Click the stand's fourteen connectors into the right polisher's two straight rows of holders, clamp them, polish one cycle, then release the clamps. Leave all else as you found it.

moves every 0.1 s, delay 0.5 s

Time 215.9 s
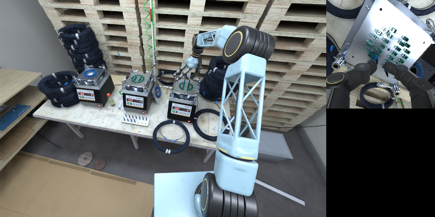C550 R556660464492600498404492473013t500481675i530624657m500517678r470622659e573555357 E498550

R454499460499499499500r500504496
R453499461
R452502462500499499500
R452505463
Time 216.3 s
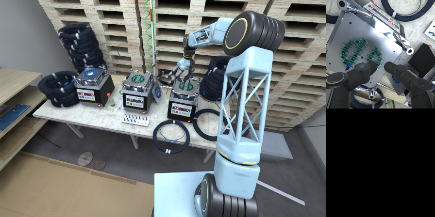C550 R539657449493600499404493472013t500481675i530621660m500517678r470622659e567543348 E498550

R451510466500499499500
R451517470
R451525474499499499500
R452531480500499499500
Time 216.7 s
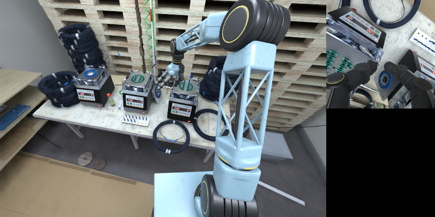C550 R520656433495600499404494471013t500481675i530623659m500517678r470622660e559534339 E498550

R454537486e469512512
R456543491500499499500e469518516
R459546495e469522519
R461547497501499499500e470525520
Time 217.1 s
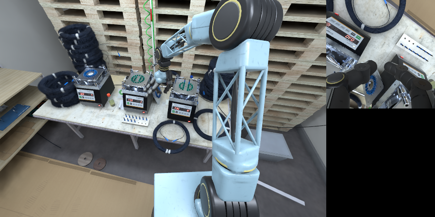C550 R500661420496600499405496470013t500481675i530623658m500517678r470622660e550530335 E498550

R461547499
R461547498
R461548499501499500500
R461548499
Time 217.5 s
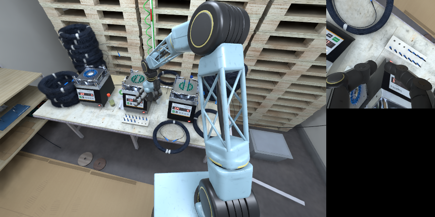C550 R482676415498600498405498469013t500481675i530623658m500517678r470622660e537536340 E498550

R461547499501499500500
R461547499501499499500
R464545499
R468540499
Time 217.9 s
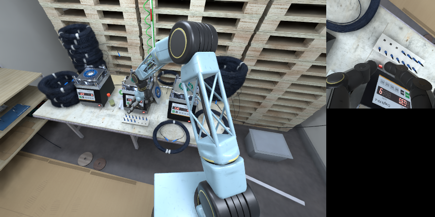C550 R468692414499600499405499469013t500481675i530623658m500517678r470622660e525548349 E498550

R476530500
R485519500
R492511500
R497505500
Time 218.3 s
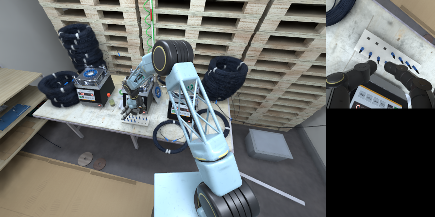C550 R452711414500600499405500468013t500481675i530623658m500517678r470622660e510563356 E498550

hold
hold
hold
hold
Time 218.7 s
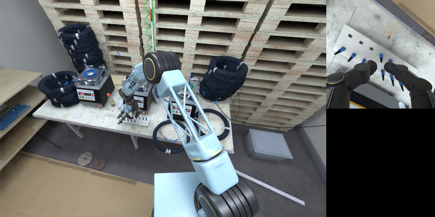C550 R442724413501600499405500467013t500481675i530623658m500517678r470622660e501574358 E498550

R500506500
R500512500
R501517500
R501518500
R501515500
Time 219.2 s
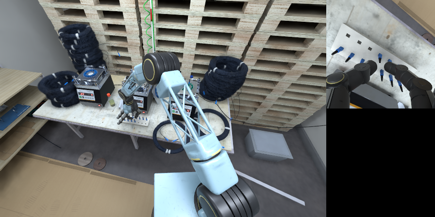C550 R441725413500600499406500467013t500481675i530623658m500517678r470622660e500575359 E498550

R500510500
hold
hold
R500501499
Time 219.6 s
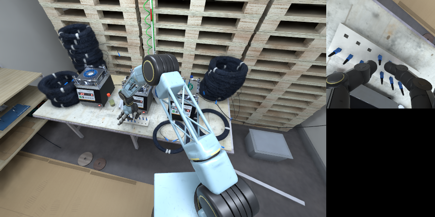C550 R441729413500600499406500467013t500481675i530623658m500517678r470622660e500577359 E498550

hold
hold
Rt500502500i500502498m500497500r500503497
Rt500504501m500495500
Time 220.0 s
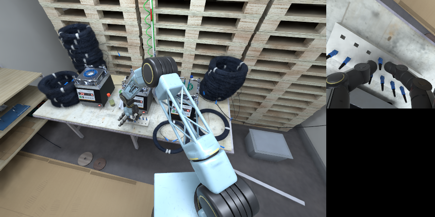C550 R441733414500600499406500467013t500481675i530623658m500517678r470622660e499580361 E498550

Rm500495500
Rt500504500i500502498m500495500
Rt500505500m500495500
Rt500505500m500495500
Rt500502499m500497498
Rt500505497i500500499m500490495r500501499
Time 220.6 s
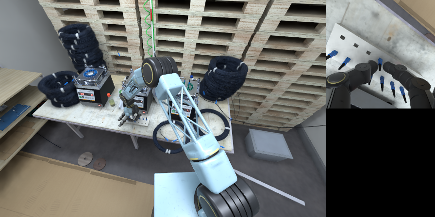C550 R441733413500600500406500467007t500483676i530623659m500514678r470621660e499580360 E498550

Rt500509495i500496503m500484492r500497502
Rt500511495i500493505m500483492r500494505
Ri500494504m500483492r500493505
Ri500497502r500495503
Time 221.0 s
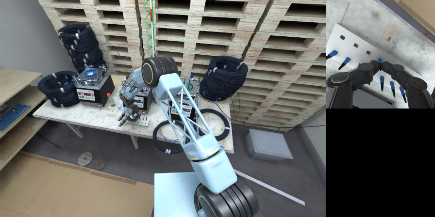C550 R441733413500600500406500467001t500487677i530622660m500511679r470621660e499580360 E498550

Ri500499500r500496503
Rr500493504
hold
Ri500504497r500497502
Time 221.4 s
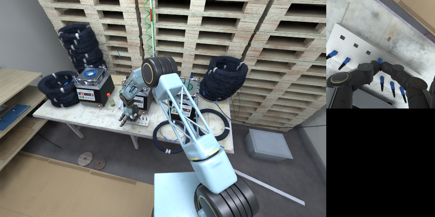C550 R441733413500600499406500467000t500487675i530611668m500509678r470614666e499580361 E498550

Rr500495502
hold
hold
R500496500r500495502
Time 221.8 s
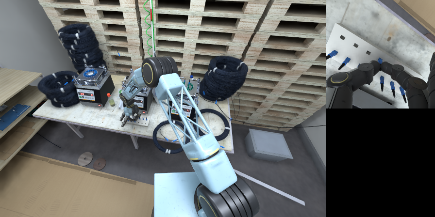C550 R441733413500600499406500467000t500487675i530603673m500509678r470606671e499580360 E498550

R500491500
R500481500
R501474500
R501468500
R501469500
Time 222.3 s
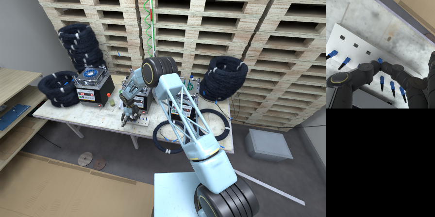C550 R441733413500600499406500467000t500487675i530602674m500509678r470599674e499580361 E498550

R500480500500500500500
hold
hold
hold
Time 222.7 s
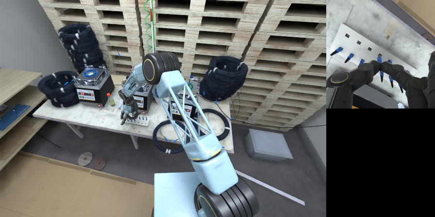C550 R441724413500600500406500467000t500487675i530602674m500509678r470596676e500575359 E498550

hold
R506493500
R514484501
R524471502501500501500
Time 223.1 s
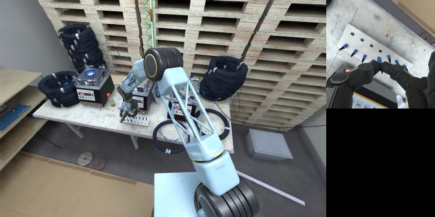C550 R441717413500600500405500467000t500487675i530602674m500509678r470596676e503569357 E498550

R530464502501501501500
R534458502502501502500
R536456502502501502500
R538455502502501502500
R538456502501501501500
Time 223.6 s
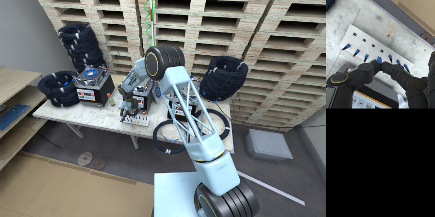C550 R443714413500600500405500467000t500487675i530602674m500509678r470596676e505567356 E498550

R537456502502501502500
R537455503502501502500
R539455503502501502500
R538456504502501502500
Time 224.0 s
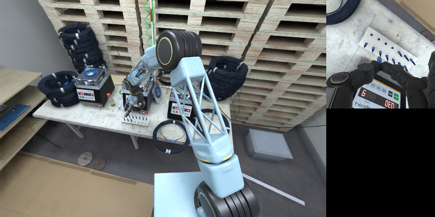C550 R456698414497600503405499468000t500487675i530602674m500509678r470596676e517552350 E498550

R540460507502501502500
R542463511502501502500
R546469517502501502500
R547474522503501503500
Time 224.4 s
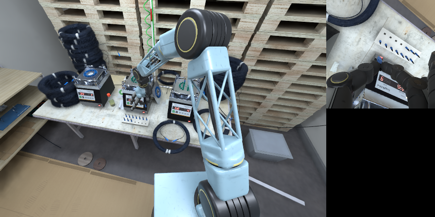C550 R471680415495600507405497469000t500487675i530602674m500509678r470596676e531538341 E498550

R547481527503501503500
R547487530503501503500
R547494534502501502500
R546499537503501502500
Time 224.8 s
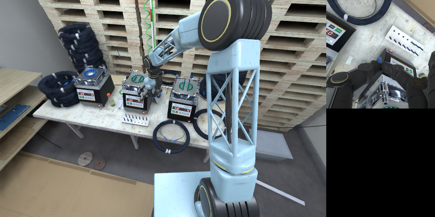C550 R487663418492599511405495470000t500487675i530602674m500509678r470596676e543528331 E498550

R545503538503501502500
R545504538503501502500
R545504538503501502500
R544505538503501502500
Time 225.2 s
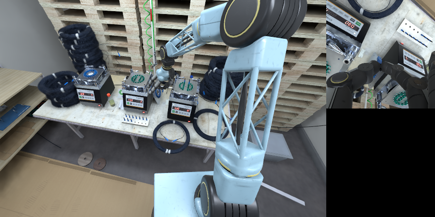C550 R506654428488598515405492471000t500487675i530602674m500509678r470596676e554526328 E498550

R543511537503501502500
R541517535502501502500e520521520
R535521530502501502500
R526520523
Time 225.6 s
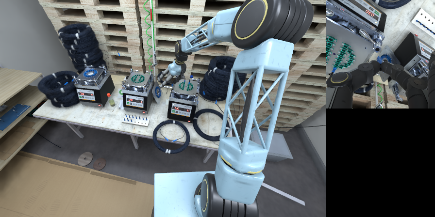C550 R524653443485597518404491472000t500487675i530602674m500509678r470596676e564530334 E498550

R516515514502500500500
R509508508
R504504503
hold
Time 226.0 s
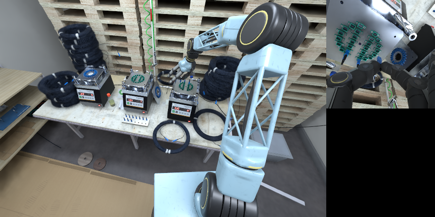C550 R542657458482596521404489473000t500487675i530602674m500509678r470596676e574539342 E498550

hold
hold
hold
hold
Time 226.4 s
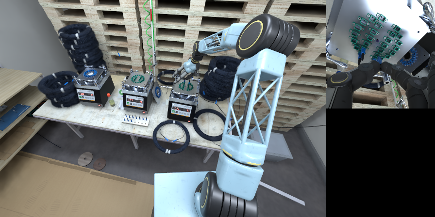C550 R550663465482596522405488473000t500487675i530602674m500509678r470596676e578545347 E498550

hold
R500504500501499501500
R500506500501498501500
R501506499500498501500
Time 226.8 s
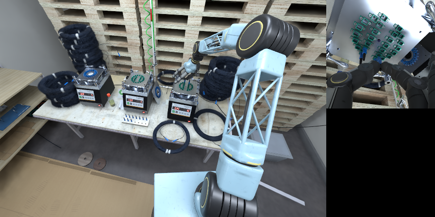C550 R550663465482596523404488473000t500487675i530602674m500509678r470596676e578545348 E498550

R500504498
R501503497
R502502497
R502501498
R501502498
R499502501496500498500
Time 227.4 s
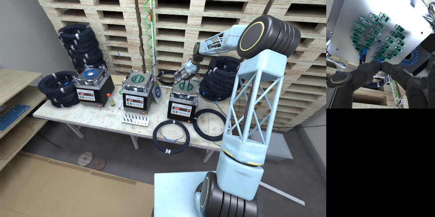C550 R550665465480595523405488471000t500487675i530602674m500509677r470596676e579546348 E498550

R498501504491500495500
R495501508488500493500
R495502509487500493500
R495502509487500493500
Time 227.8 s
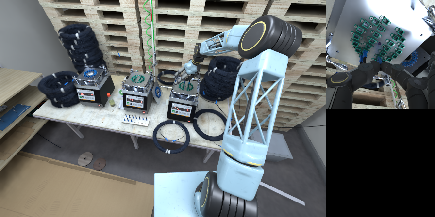C550 R551665464480595523405487471000t500487675i530602674m500509678r470596676e580546347 E498550

R496503509487500493500
R496503506
R498502502497500498500
hold
